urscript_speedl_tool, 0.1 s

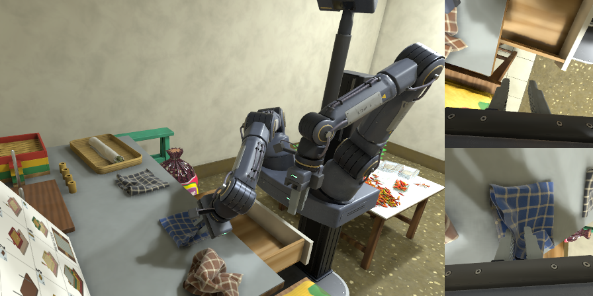R -24 575 753, -41 79 46, -44 -61 66, 16. L 233 459 711, -7 100 -5, 68 9 73, 30. Base. Camera 1390, 3 39 92, 100 -7 0

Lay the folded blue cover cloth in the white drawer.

speedl(in_tool([0.006, -0.039, -0.092, 0.23, 0.02, -0.02]), a=5) # right
rq_move(217) # right
speedl(in_tool([0.000, 0.000, 0.000, 0.00, 0.00, 0.00]), a=5) # left
rq_move(186) # left
set_base([0.000, 0.000, 0.00])
